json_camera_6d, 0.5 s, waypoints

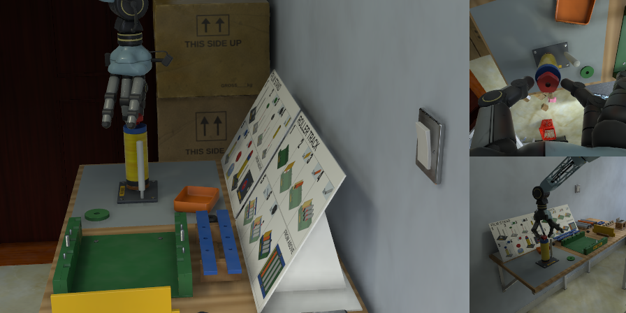R -251 -106 1948, 1 95 32, -17 32 -93, 52, tips 0 -39 175, 30 124 157, 0 36 178, -30 124 157. Camera 723, -1 -95 -32
{"arm": {"position": [-0.251, -0.106, 1.948], "rotation": [0.986, 0.043, -0.162, -0.167, 0.321, -0.932], "gripper": 0.052, "thumb": [0.000, -0.039, 0.175], "index": [0.030, 0.124, 0.157], "middle": [0.000, 0.036, 0.178], "ring": [-0.030, 0.124, 0.157]}}

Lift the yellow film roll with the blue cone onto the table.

{"arm": {"position": [-0.251, -0.106, 1.948], "rotation": [0.600, 0.249, -0.760, -0.800, 0.206, -0.564], "gripper": 0.040, "thumb": [0.000, -0.033, 0.175], "index": [0.030, 0.124, 0.158], "middle": [0.000, 0.030, 0.178], "ring": [-0.030, 0.124, 0.158]}}
